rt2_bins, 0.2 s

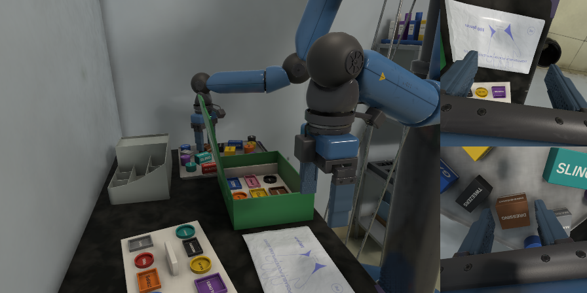R 485 -354 38, 0 0 -100, 69 72 0, 57. L 361 301 160, 2 1 -100, 0 100 1, 94. Base. Camera 581 717 432, -13 -93 -35, -99 16 -5

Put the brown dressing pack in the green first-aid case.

0 128 128 125 128 128 128 100 128 128 128 128 128 128 0 128 128 128
